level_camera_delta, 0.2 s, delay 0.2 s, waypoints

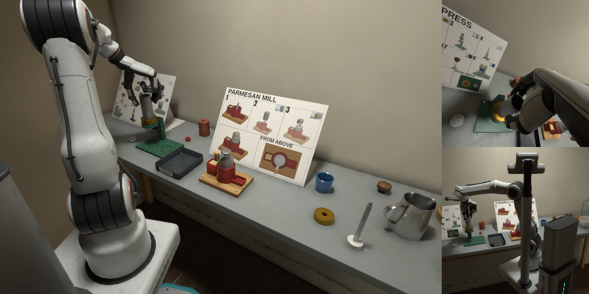R -326 340 976, 0 100 -1, 82 1 57, 56, tips 21 28 176, 34 105 178, 9 105 178, -14 57 93, -31 55 84. Base. Camera 1388, -1 51 86, 100 1 0

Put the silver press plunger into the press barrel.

R510440490500500500478t501511500i500488500m500488500r500500500l500500500
